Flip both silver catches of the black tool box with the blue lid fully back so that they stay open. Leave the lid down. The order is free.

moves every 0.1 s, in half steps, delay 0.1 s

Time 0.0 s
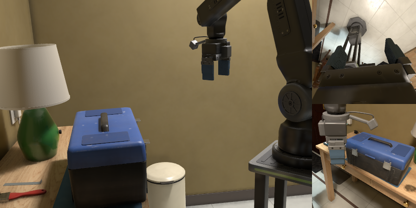C514 R547549532500600500563500578094

hold
R492504501500496500500
R478510503500492500500
R454520509500482500500
R433532512500472500500
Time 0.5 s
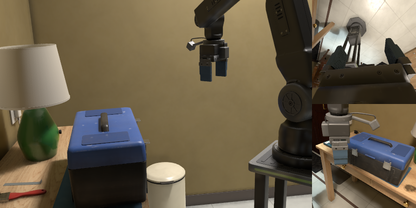C514 R543551533500600500558500582094

R419538515500466500500
R415540516500464500500
R415542516500464500500
R417544515500464502500
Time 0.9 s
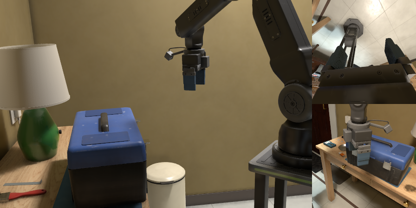C514 R525559537501600500535500594094

R417544515500466502500
R417546513500466500500
R419548513500464500500
R421550513500464502500
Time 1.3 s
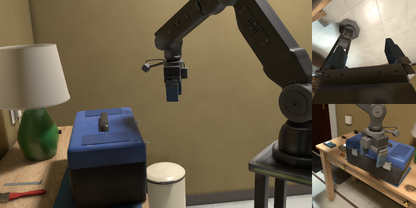C514 R508569540501600500510500599094

R427552513500466502500
R435554510500470500500
R454546507502476500500
R474534502502484502500
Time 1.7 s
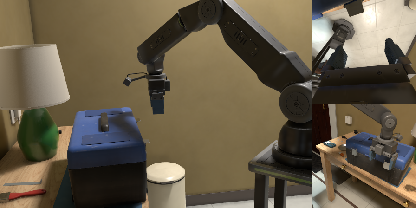C514 R495580542501600500488500599094

R488520501500492502500
hold
hold
R498500500500500500460
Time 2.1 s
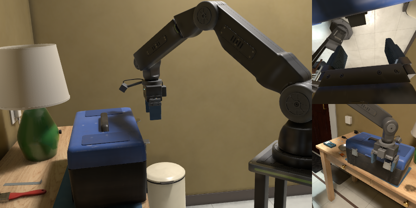C514 R493582542500600500485500599094

R484508495500500500460
R467518490500500500460
R459524491500500500460
R461522492500500500460
